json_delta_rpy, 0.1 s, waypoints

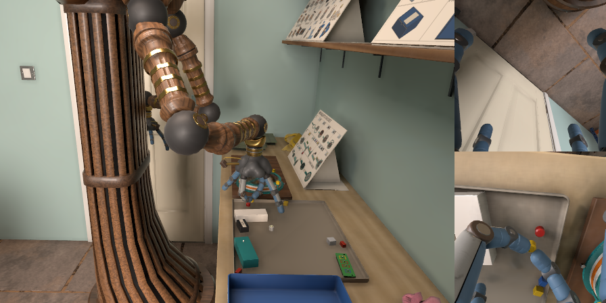R 434 -200 37, 0 0 -100, 65 76 0, 8, tips 0 -13 163, 135 0 167, 0 14 163, -126 0 172. L -117 518 1, 0 0 -100, 0 -100 0, 195, tips 0 110 179, 110 0 179, 0 -110 179, -110 0 179. Base. Camera 337 -1375 611, 0 95 -31, 100 1 2

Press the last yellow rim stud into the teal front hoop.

{"right": {"position": {"x": -0.3, "y": 0.5, "z": 12.6}, "rotation": {"roll": 0.1, "pitch": 0.2, "yaw": 0.5}, "grip": 0.00, "thumb": {"thumb_x": 0.0, "thumb_y": 2.3, "thumb_z": -2.5}, "index": {"index_x": 0.7, "index_y": 0.0, "index_z": -0.5}, "middle": {"middle_x": -0.2, "middle_y": -4.8, "middle_z": -3.1}, "ring": {"ring_x": 0.2, "ring_y": 0.0, "ring_z": 0.1}}, "left": {"position": {"x": -0.1, "y": -0.5, "z": 0.3}, "rotation": {"roll": 0.2, "pitch": 0.1, "yaw": 0.1}}, "base": {"forward": 0.2, "left": 0.4, "turn_left": 0.0}}
